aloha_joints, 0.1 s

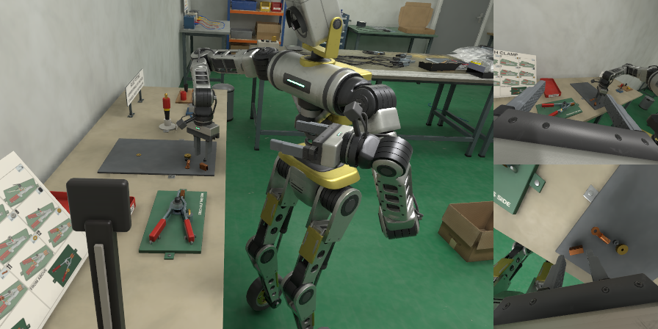R joints 67 72 -90 136 -111 81 46, 287 -248 65, 1 0 -100, 34 -94 0, 39. L joints 3 33 40 129 -63 84 -31, 332 241 346, 41 -91 -7, -91 -41 2, 110. Torso joints 464. Base. Camera 802 756 648, -51 -72 -48, -83 55 6
[0.059, 0.577, 0.694, 2.259, -1.095, 1.466, -0.533, 1.00, 1.177, 1.256, -1.565, 2.380, -1.933, 1.406, 0.807, 0.36, 0.464, 0.000, 0.000, 0.000]

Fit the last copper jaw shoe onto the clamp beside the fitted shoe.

[0.059, 0.577, 0.693, 2.259, -1.096, 1.466, -0.533, 1.00, 1.173, 1.252, -1.567, 2.373, -1.934, 1.405, 0.808, 0.36, 0.464, 0.000, 0.000, 0.000]
